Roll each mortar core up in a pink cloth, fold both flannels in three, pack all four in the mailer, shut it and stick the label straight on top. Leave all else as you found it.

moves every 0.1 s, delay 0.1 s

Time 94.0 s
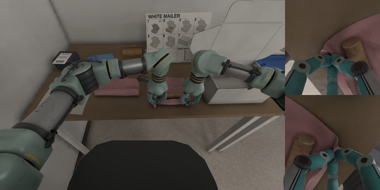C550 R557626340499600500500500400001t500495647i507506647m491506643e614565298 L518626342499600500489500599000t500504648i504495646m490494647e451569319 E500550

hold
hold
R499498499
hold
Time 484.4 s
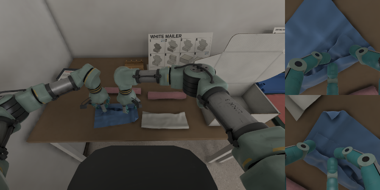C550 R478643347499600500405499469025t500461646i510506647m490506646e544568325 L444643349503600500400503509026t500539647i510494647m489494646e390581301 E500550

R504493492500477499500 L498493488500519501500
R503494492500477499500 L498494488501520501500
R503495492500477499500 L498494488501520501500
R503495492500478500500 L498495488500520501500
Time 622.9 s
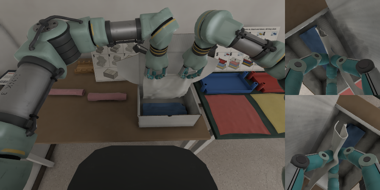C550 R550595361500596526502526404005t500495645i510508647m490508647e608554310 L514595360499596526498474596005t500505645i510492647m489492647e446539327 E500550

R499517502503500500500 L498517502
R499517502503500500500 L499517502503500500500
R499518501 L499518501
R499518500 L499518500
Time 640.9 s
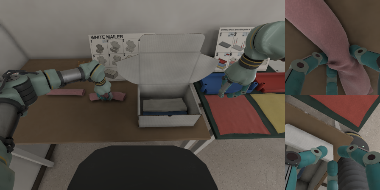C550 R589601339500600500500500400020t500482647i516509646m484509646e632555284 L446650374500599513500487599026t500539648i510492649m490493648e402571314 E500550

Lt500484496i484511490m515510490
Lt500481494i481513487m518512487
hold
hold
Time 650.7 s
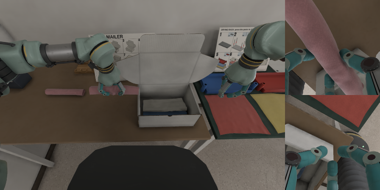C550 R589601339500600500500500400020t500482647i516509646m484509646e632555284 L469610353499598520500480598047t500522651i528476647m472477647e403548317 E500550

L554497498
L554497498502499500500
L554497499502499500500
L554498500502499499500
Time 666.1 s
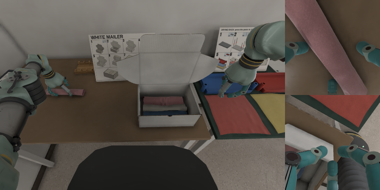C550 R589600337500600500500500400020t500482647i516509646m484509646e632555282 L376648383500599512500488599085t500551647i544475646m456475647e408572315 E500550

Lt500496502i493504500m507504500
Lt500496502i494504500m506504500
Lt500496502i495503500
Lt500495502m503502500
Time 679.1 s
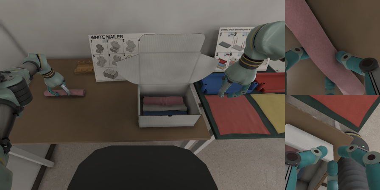C550 R589600337500600500500500400020t500482647i516509646m484509646e632555282 L376646383500599513500487599049t500514648i533475647m466476647e398569310 E500550

L504487492502500500500t500497499i499505499
L506482489i500503499
L508478485502500499500i500501500
L510475483502500499500
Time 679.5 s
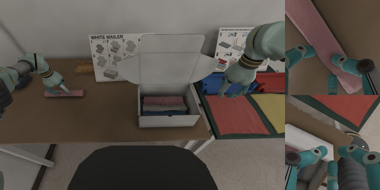C551 R588604333500600500499500400020t500482647i516509646m484509646e631558279 L376646377499599514500486599039t500508646i532482647m467481647e388568301 E500550

L512476481
L514477481502500500500
L517477481
L520477481
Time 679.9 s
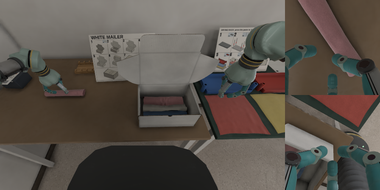C551 R588603333500600500500500400020t500482647i516509646m484509646e631558279 L380638371500599517500483599040t500508646i533482647m467481647e378561293 E500550

L525475480501500499500
L530475479
L535476478501500500500
L539477479501500500500
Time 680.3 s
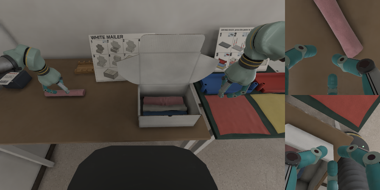C551 R588603333500600500500500400020t500482647i516509646m484509646e631558279 L388630365500598518500482598040t500508646i533482647m467481647e372556286 E500550

L540479479
L541481481
L542482482501501500500
L544483484
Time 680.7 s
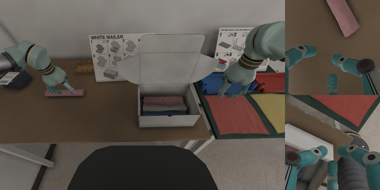C551 R588603334500600500500500400020t500482647i516509646m484509646e631558279 L402622358500598519500481598040t500508646i533482647m467481647e370553284 E500550

L544484485e509491512
L545485487e511490514
L546487487500500499500
L548489489
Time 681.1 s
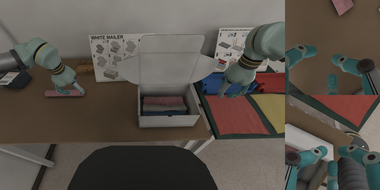C551 R588604334500600500499500400020t500482647i516509646m484509646e631559279 L417617353500598520500480598040t500508646i533482647m467481647e373550287 E500550

L549489491501500500500
L551490492
L553492492
L554492493e534493531
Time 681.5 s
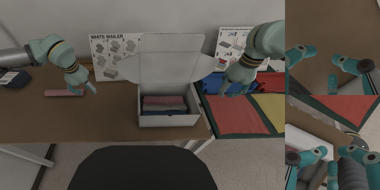C550 R589600337500600500500500400020t500482647i516509646m484509646e632555283 L436610353500598521500479598040t500508646i533482647m467481647e380544298 E500550

L555493493501500499500e536492530
L555494493e538493529
L554496492e541495528
L554497493e542499527
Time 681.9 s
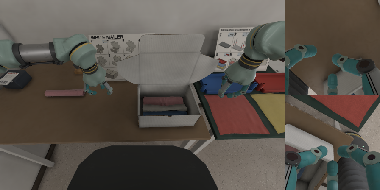C551 R588604333500600500499500400020t500482647i516509646m484509646e631558279 L454611347500598522500478598040t500508646i533482647m467481647e391545304 E500550

L554497493501500500500
L554498495
L554499496501499500500
L554499497
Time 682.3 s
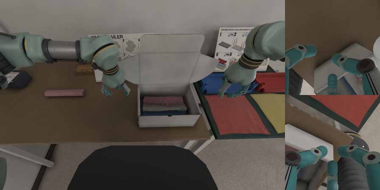C550 R589602338500600500501500400020t500482647i516509646m484509646e632557284 L474609349500597523499477597040t500508646i533482647m467481647e407543316 E500550

L554499498501499499500
L554499499501499499500
L554499500
L554499500501499499500
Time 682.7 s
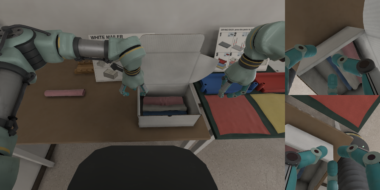C550 R589602338500600500501500400020t500482647i516509646m484509646e632557284 L493610349499597523498477597040t500508646i533482647m467481647e425543323 E500550

L552499500
L546500500
L540502500501500500500
L535504499
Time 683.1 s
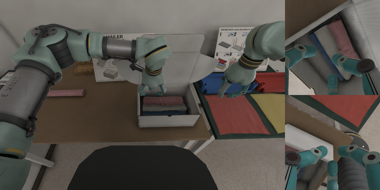C550 R588603338500600500501500400020t500482647i516509646m484509646e632557284 L512610349499597524497476597040t500508646i533482647m467481647e443544325 E500550

L532506499
L531509499502500499500
L529510500
L523509499
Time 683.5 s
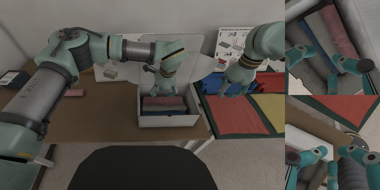C550 R588602338500600500501500400020t500482647i516509646m484509646e631557284 L524612350499597525497475597040t500508646i533482647m467481647e455546325 E500550

L516507499
hold
hold
hold
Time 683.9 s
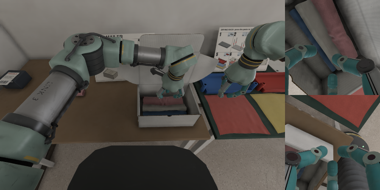C550 R588603338500600500501500400020t500482647i516509646m484509646e631557284 L531616350500597526497474597040t500508646i533482647m467481647e462549324 E500550

hold
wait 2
L498498499
hold
hold
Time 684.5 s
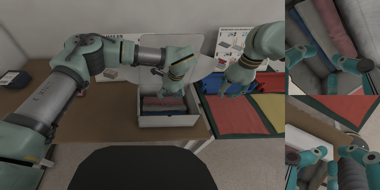C550 R588602338500600500501500400020t500482647i516509646m484509646e631557284 L531616350500597526497474597040t500508646i533482647m467481647e462549324 E500550

hold
L490497498t500507501i491505500m510505500
L479495496t500520500i497501500m504502500
L464492495499501500500t500531500i506496499m494497499
L453490494t500533500i516490500m484491500
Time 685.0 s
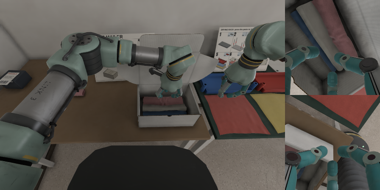C550 R588603338500600500501500400020t500482647i516509646m484509646e631557284 L528615350500597526497474597038t500516647i528484647m472484647e459548325 E500550

L446490494498501501500t500524500i514492500
L445492494498501501500m491495500
L445493495
L445494497499501500500
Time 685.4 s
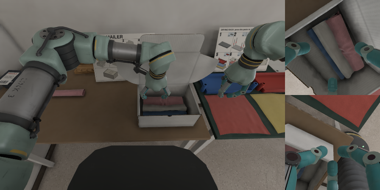C550 R588602338500600500501500400020t500482647i516509646m484509646e632557284 L511612348500597524498476597083t500550647i543475647m458476647e442545325 E500550

L444496499
L444497501499500500500
L442499503
L440500505499500501500
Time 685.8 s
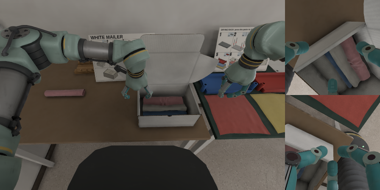C550 R588602338500600500501500400020t500482647i516509646m484509646e632557284 L492611347500597523499477597085t500551647i544475647m456475647e423544322 E500550

L438503506
L438504507499500500500
L439506507499500500500
L439507508499500500500
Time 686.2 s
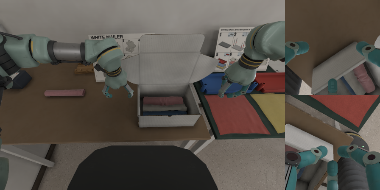C550 R588602338500600500501500400020t500482647i516509646m484509646e632557284 L471612350500597523499477597085t500551647i544475647m456475647e405544315 E500550

L439508508
L439508509
L439509509
L439510509499500500500
